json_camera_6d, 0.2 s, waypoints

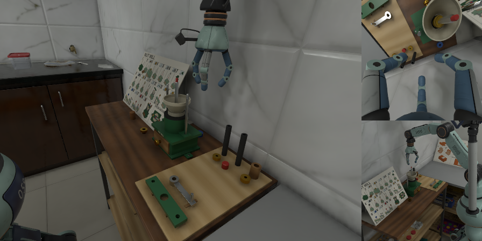R 82 -115 550, -4 89 45, 36 -41 84, 65, tips 0 -43 147, 34 19 147, -35 20 147. Base. Camera 394, 4 -89 -45
{"arm": {"position": [0.082, -0.115, 0.550], "rotation": [-0.934, -0.197, 0.299, 0.355, -0.406, 0.842], "gripper": 0.065, "thumb": [0.000, -0.043, 0.147], "index": [0.034, 0.019, 0.147], "middle": [-0.035, 0.020, 0.147]}, "base": [0.000, 0.000, 0.000]}

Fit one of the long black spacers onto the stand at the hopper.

{"arm": {"position": [0.117, -0.076, 0.553], "rotation": [-0.858, -0.259, 0.443, 0.512, -0.371, 0.774], "gripper": 0.043, "thumb": [0.000, -0.031, 0.147], "index": [0.024, 0.013, 0.147], "middle": [-0.024, 0.014, 0.147]}, "base": [0.000, 0.000, 0.000]}
